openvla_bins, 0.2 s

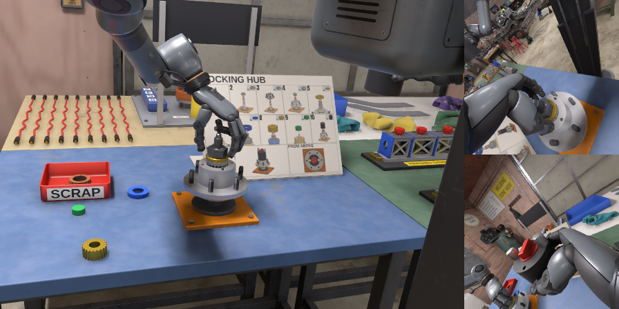R 363 -197 1031, -97 22 -8, -16 -37 92, 76, tips 10 1 123, 28 93 125, 6 95 125, -17 96 121. L -34 -15 992, -9 93 35, -97 -16 17, 55, tips 17 -11 124, 27 -82 125, 6 -82 125, -13 -40 67. Base. Camera 505, 8 -93 -36

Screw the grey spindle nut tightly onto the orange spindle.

128 128 128 128 128 128 164 128 128 128 128 128 128 128 128 128 128 128 128 128 128 128 135 50 97 145 128 128 128 128 128 128 128 128 128 128 128 128 128 128 128
